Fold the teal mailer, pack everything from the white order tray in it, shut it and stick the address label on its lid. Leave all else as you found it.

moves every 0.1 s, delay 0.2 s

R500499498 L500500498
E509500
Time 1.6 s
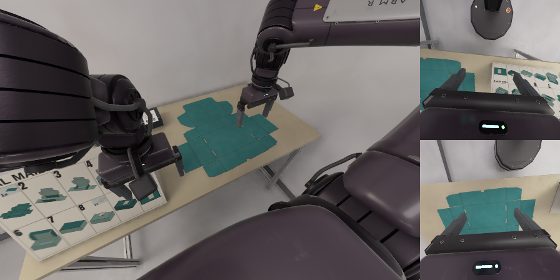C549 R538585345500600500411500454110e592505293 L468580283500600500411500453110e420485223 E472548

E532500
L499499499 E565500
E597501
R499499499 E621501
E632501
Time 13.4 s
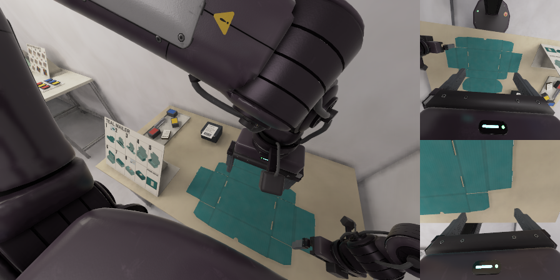C549 R586656251494600503590507456110e624558191 L525580286499600500410500544110e448485289 E526549

R500504499500500500460 L493511501500489500460
R501509498500500500460 L487523503500477500460
R501516497500500500460 L482533506500469499460
R501521497500500500460 L478539507500463499460
R501524496500499500460 L475543507499459499460e497518526
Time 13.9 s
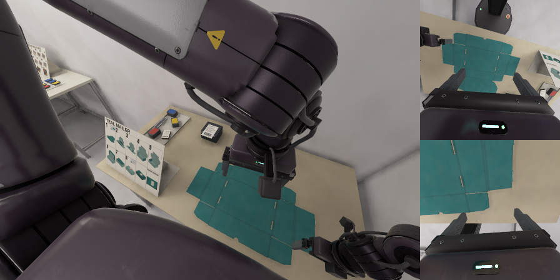C549 R586658251494600503590507456103e624558191 L523585287500600500404500528109e448487293 E526549

R501526496500499499460 L474545507499456499460e498519525
R501524496501500499460 L473545507499455499460e499522526
R501520497501500500460 L474545507499455499460e499525527
R500516498500500500469 L474546507499455499460e497536532
R499513498 L474546508499455500466e490548537
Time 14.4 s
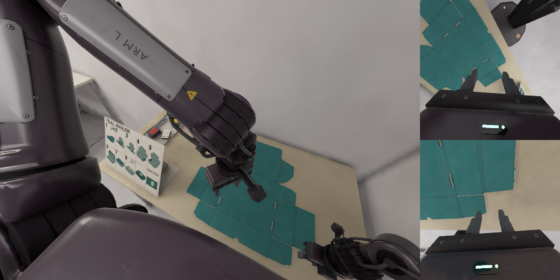C549 R587671249494600503590506457031e624562193 L510609291502600499413501451049e447497307 E526549

R499512500 L474546509499455500500e481561538
R498512500 L474546508499455499500e472570532
R498512500 L474546508498455499500e465573520
R497511499 L474546508498455500500e463569508
R498510498 L474545507498455500500e463558498
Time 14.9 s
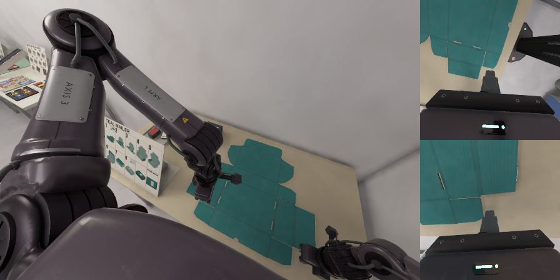C549 R588679249494600503590506457000e624565196 L496635295503600498481499402000e438526325 E526549

R499508500 L475545507498455500500e464545492
R499505500 L475546508498456500500e466539486
L476544508498458500500e472532484
L480540506498464500500e481522488
L485535504499473500500
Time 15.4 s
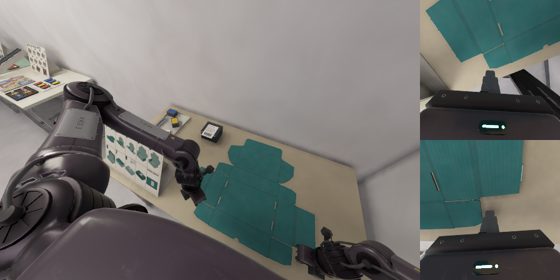C549 R587684249494600503590506457000e625567199 L483661300505600497562494422000e418556324 E526549

L492528502500483500500e496515496
L497522500500493500500e499517496
L500520499500498500500
L501518499
L501510499
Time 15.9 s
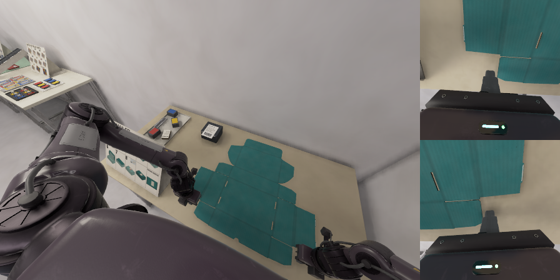C549 R587685249494600503590506457000e625567199 L476680302506600497590494457000e413567319 E526549

hold
hold
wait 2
R500500499
L499499499
hold
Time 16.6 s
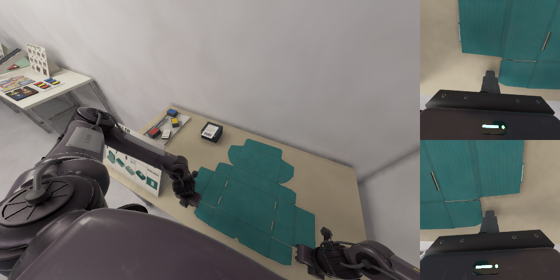C549 R587685249494600503590506457000e625567199 L477685302506600497590494457000e414570320 E526549

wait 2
R500500499 L499501499
R500503499 L500503500
R499505500 L500505500
R499505500 L499505500
R500505500 L499505500
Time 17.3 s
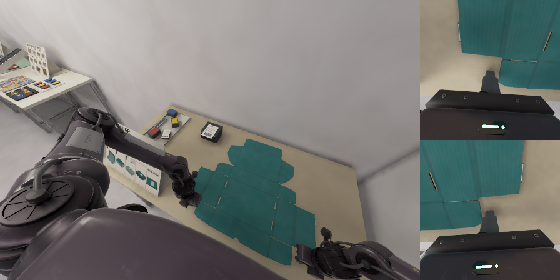C549 R588686249494600503590506457000e625567199 L477685302506600497590494457000e414570320 E526549

R500505499 L499505499
R499505499 L500505499
R499499499 L500498500
hold
R500500500 L500499500
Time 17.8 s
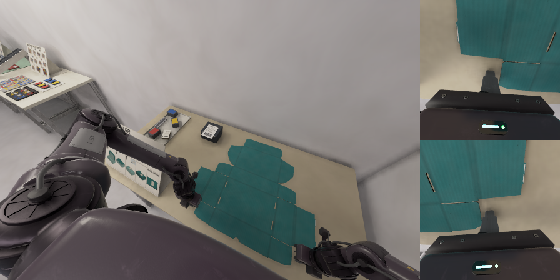C549 R588688250495600503590506457000e625569201 L477688303506600497590494457000e416571320 E526549

hold
hold
hold
R497501501 L504501498500500499500
R494502503501500501500 L508503497
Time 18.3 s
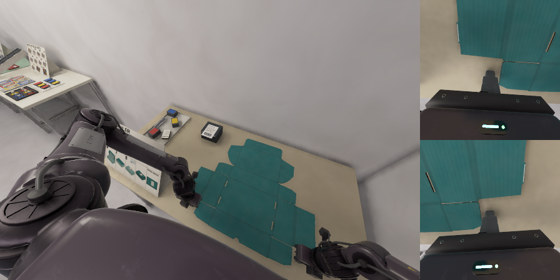C549 R588687249494600503590506457000e625568200 L477687302506600497590494457000e415571320 E526549

R492502504501500501500 L508502497
R490502505 L509502497
R490502505 L507502497
R492502504 L505501498
R493501503
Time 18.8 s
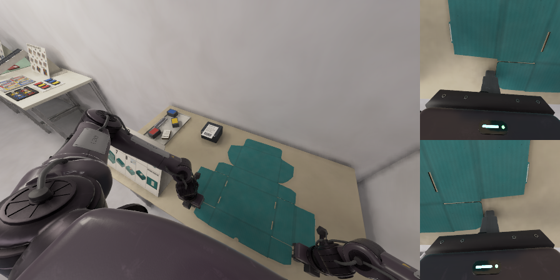C549 R586687250495600503590506457000e624569203 L479688302505600497590494457000e418572321 E526549

L501500499
R497498500 L501497499
R497495500 L501494499
R497491501 L502491499
R496489501 L502489498
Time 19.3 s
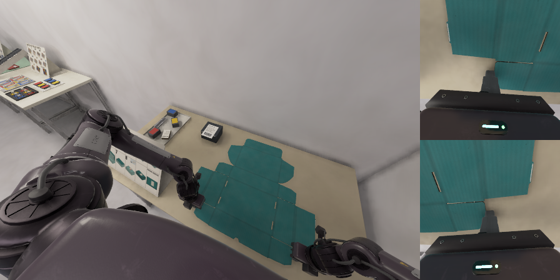C549 R585687251494600503590506457000e624569203 L480687301506600497590494457000e418572321 E526549

R495487501 L503487498
R494485502 L504485497
R493483503 L506483496
R491483504 L508483496
R490483504 L510483495
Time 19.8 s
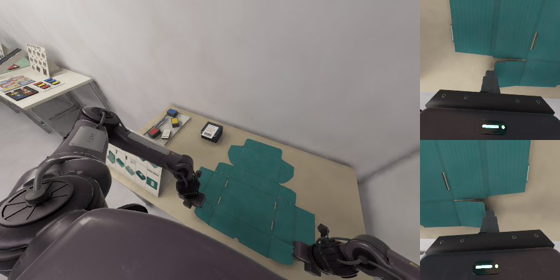C549 R584681251494600503590506457000e625567201 L481680300506600497590494457000e417570321 E526549

R491485504501500502500 L508485495499500498500
R501493499502500505500 L498493500497500494500
R512503493504500509500 L486503506496500491500
R516520490506500510500 L481520507496500490500
R512533492506500509500 L485533505496500490500e483504487
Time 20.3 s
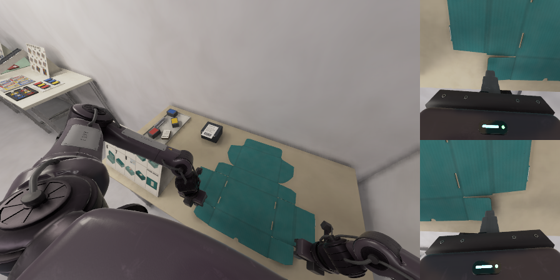C549 R582675252489599505589512457000e624565198 L482674300511599494589488457000e414567320 E526549

R502527499503500506500 L497528501497500493500
R492513505 L509513497
R491499506 L510499496
R493489502 L506489496
R493483500 L505484495
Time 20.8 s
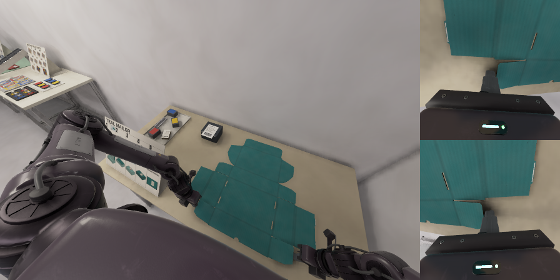C549 R584686251478597510587525458000e624566194 L481685301522597489587475458000e407569315 E526549

R490482501 L507482494
R487482504 L510482493
R484483507 L514484492
R480485509 L519485491
R477488511e503501515 L522487490
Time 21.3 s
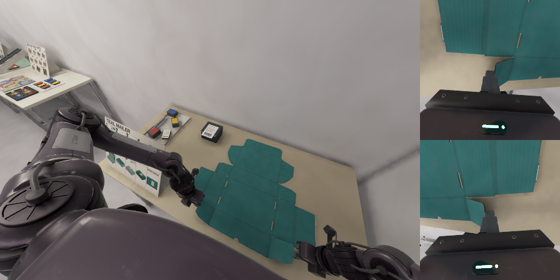C549 R581677253479597511587524458000e624564193 L485677299522597490587476458000e407567316 E526549

R476488511e502502520 L523488488
R474488511 L524488487
R474492511 L525492486
R473496511 L525496486e531505513
R474502511 L525502487
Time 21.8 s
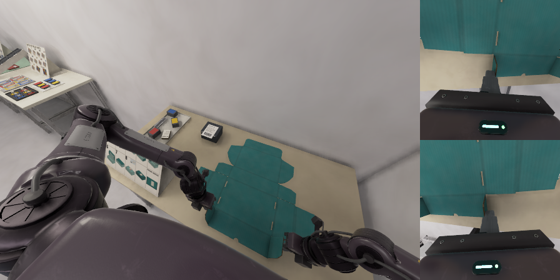C549 R568670259478597511587524458000e625565200 L497670293522597489587475458000e416568321 E526549

R474506512 L525506488
R475511511 L523511488
R477515509 L521515489
R481519508 L518518490
R484520506 L514520492
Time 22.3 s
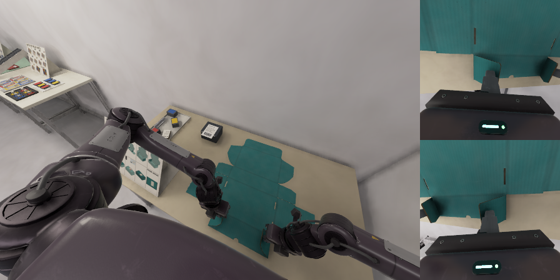C549 R554674265478597510587524458000e623572215 L511674286522597489587475458000e433574326 E526549

R489518504 L509519494
R493515502 L506515496
R496508501 L502508498
R498502499 L500502499
hold
